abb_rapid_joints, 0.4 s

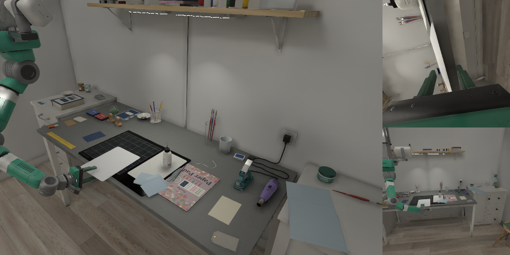R joints 78 47 -120 81 133 -61 -23, 351 85 4, -3 96 -26, 0 -26 -97, 49. Torso joints 258. Base. Camera 1364 -378 811, -55 70 -46, 78 63 3
MoveAbsJ [78.5,46.9,-119.6,81.4,132.6,-61.5,-23.0], vmax, fine, tool0;
g_MoveTo 49.5;
Set_torso [257.6];
Set_base [0.0,0.0,0.0];

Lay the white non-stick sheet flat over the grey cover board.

MoveAbsJ [79.1,47.4,-120.0,82.6,132.6,-60.6,-22.4], vmax, fine, tool0;
g_MoveTo 27.5;
Set_base [0.1,0.0,0.0];
